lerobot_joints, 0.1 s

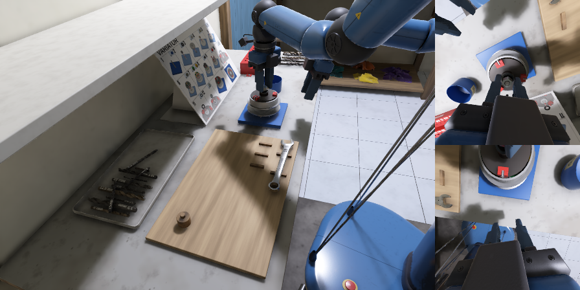R joints -13 -15 114 4 -85 -17, 385 -126 93, 22 13 -97, 51 -86 0, 36. L joints -33 28 66 0 -95 -171, 518 -72 118, 0 0 -100, 41 91 0, 28. Torso joints 710. Base. Camera 164 693 544, 47 -62 -62, -84 -54 -9
{"right_j1.pos": -13.3, "right_j2.pos": -14.8, "right_j3.pos": 114.2, "right_j4.pos": 4.5, "right_j5.pos": -85.1, "right_j6.pos": -17.2, "right_grip.pos": 38, "left_j1.pos": -33.3, "left_j2.pos": 28.4, "left_j3.pos": 66.4, "left_j4.pos": 0.0, "left_j5.pos": -94.8, "left_j6.pos": -170.6, "left_grip.pos": 30, "t1.pos": 709.6, "forward.pos": 0.0, "left.pos": 0.0, "turn_left.pos": 0.0}

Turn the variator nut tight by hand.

{"right_j1.pos": -13.3, "right_j2.pos": -14.8, "right_j3.pos": 114.2, "right_j4.pos": 4.5, "right_j5.pos": -85.1, "right_j6.pos": -17.2, "right_grip.pos": 38, "left_j1.pos": -33.3, "left_j2.pos": 28.4, "left_j3.pos": 66.2, "left_j4.pos": 0.0, "left_j5.pos": -94.7, "left_j6.pos": -158.1, "left_grip.pos": 35, "t1.pos": 709.6, "forward.pos": -0.1, "left.pos": 0.1, "turn_left.pos": 0.0}
